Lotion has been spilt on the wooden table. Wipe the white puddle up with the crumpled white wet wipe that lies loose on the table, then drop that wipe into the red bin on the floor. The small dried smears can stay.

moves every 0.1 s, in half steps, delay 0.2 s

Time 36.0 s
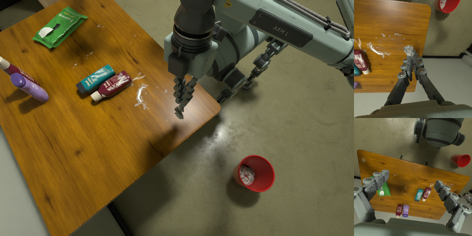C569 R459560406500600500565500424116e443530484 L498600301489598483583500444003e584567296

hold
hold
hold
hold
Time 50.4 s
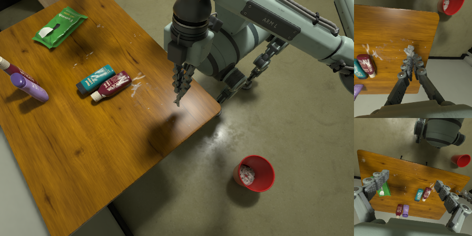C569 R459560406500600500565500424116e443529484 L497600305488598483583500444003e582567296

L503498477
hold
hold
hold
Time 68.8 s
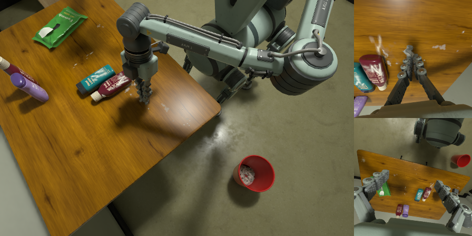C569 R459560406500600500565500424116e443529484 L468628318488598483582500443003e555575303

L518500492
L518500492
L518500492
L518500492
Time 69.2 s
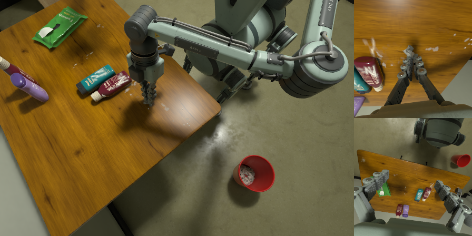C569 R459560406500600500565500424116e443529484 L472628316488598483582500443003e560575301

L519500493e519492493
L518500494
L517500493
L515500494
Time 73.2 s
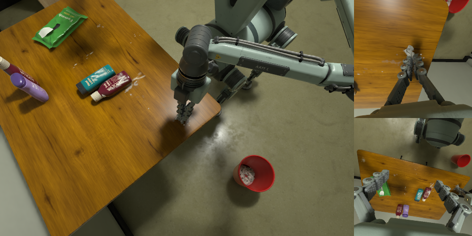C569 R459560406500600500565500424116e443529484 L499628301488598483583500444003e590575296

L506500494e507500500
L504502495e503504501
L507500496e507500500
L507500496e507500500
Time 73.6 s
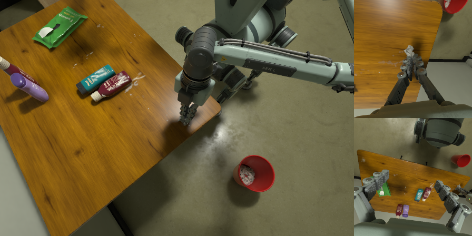C569 R459560406500600500565500424116e443529484 L501628300488598483583500444003e592574296

L504498495e503500501
L504500495e504496500
L507500496e507498500
L507500496
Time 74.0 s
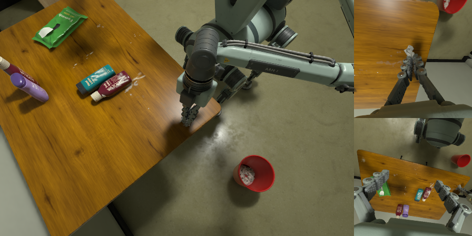C569 R459561406500600500565500424116e443529484 L502628299488598483583500444003e593574296

L505498497
L503492498
L502480499
L500462500
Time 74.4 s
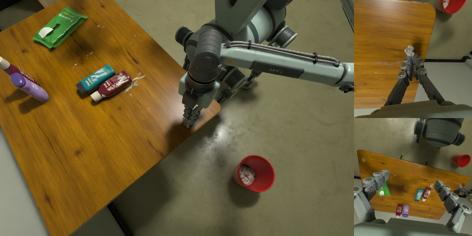C569 R459561406500600500565500424116e443529484 L503627298488598483583500444003e594574296

L500448500
L498434501
L497424502
L491420505
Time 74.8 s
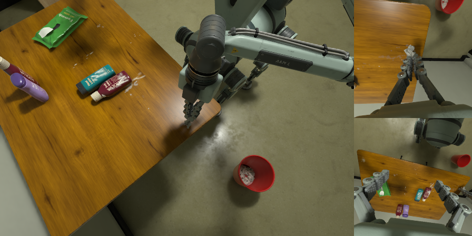C569 R459560406500600500565500424116e443529484 L503614298488598483583500444003e594570296

L485426506e470464501
L478448510
L473472514
L480490509
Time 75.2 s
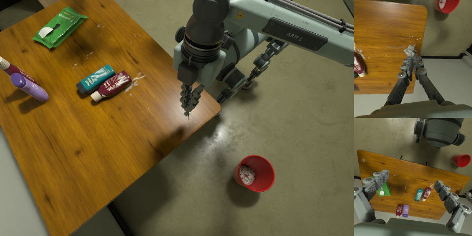C569 R459560406500600500565500424116e443529484 L500600300488598483583500444003e588564296

hold
hold
hold
hold
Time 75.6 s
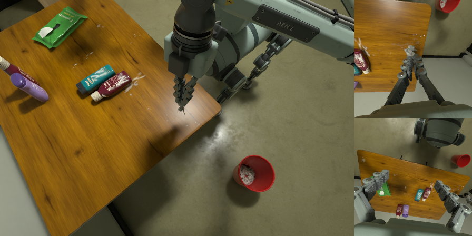C569 R459560406500600500565500424116e443529484 L498599301488598483583500444003e585563297

hold
hold
hold
hold
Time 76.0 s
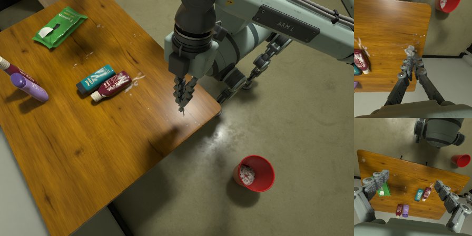C569 R459560406500600500565500424116e443529484 L498599301488598483583500444003e585563297

hold
hold
hold
hold
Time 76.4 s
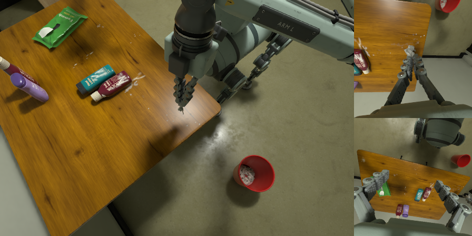C569 R459560406500600500565500424116e443529484 L498599301488598483583500444003e585563297

hold
hold
hold
hold
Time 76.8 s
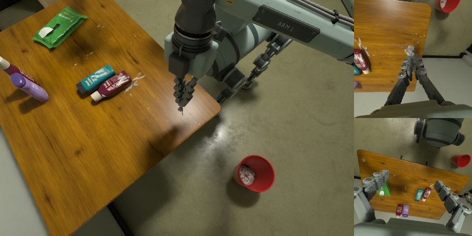C569 R459560406500600500565500424116e443529484 L498599301488598483583500444003e585563297

L522500490502500499500
L546500475
L571504463503498498500
L586512456502498496500
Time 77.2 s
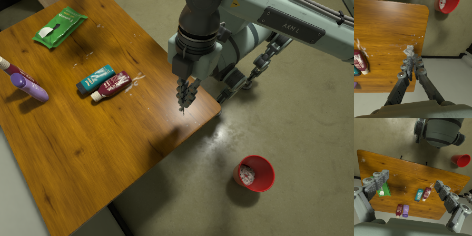C569 R459560406500600500565500424116e443529484 L505600298489598484583500444003e590564296

L589524454502498496500
L588534457504498495500
L585544459
L583550463502500496500
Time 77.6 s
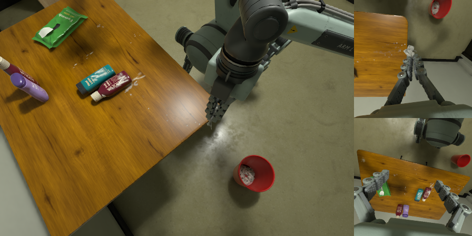C569 R459560406500600500565500424116e443529484 L522604289491599486584499445003e609568299

L580558467501500495500
L577564469501500495500
L572570472502500496500
L568574474502500496500
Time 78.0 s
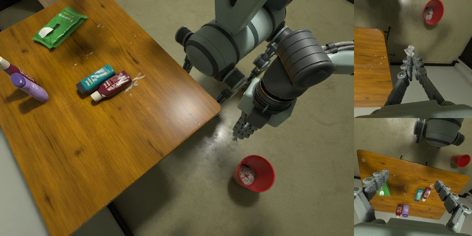C569 R459560406500600500565500424116e443529484 L539617282494599487584498445003e626571305

L566576477502500496500
L564578478502500496500
L562582479502498496500
L562584482502498496500
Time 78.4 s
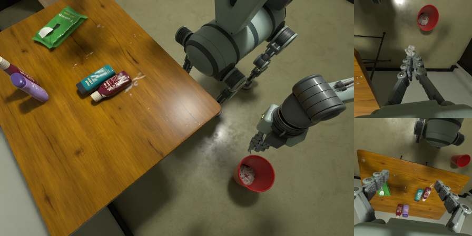C569 R459560406500600500565500424116e443529484 L554634276497599489583497445003e637572311

L558584484503500498500
L555584484
L555586486502500499500
L555588486503500498500
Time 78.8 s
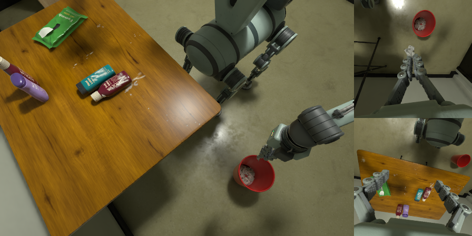C569 R459560406500600500565500424116e443529484 L569655272498600492584497445003e642572315

L553588487503500498500
L551588488503500498500
L552588490
L552588490503500501500
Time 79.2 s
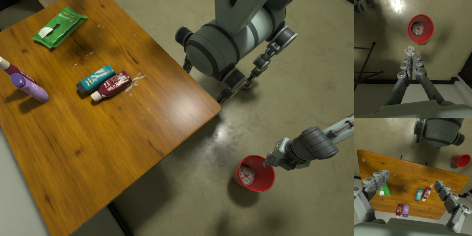C569 R459560406500600500565500424116e443529484 L579673269500600495584497445003e642573315

L552590490504498500500
L550586491504498500500
L542574492e478516483
L534556491502500499500
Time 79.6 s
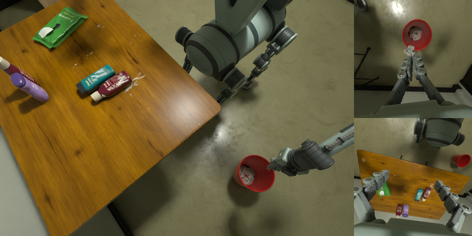C569 R459560406500600500565500424116e443529484 L590693267500600498584499446003e639577312

L524538493
L519530500502498499500
L509516499
L502504499500500500500
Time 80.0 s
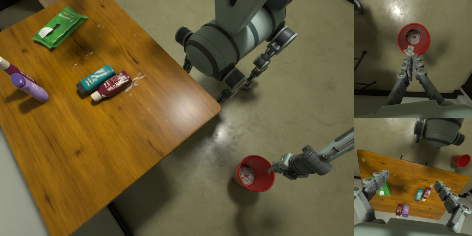C569 R459560406500600500565500424116e443529484 L597703266500600500584500446003e635579310

hold
hold
hold
hold
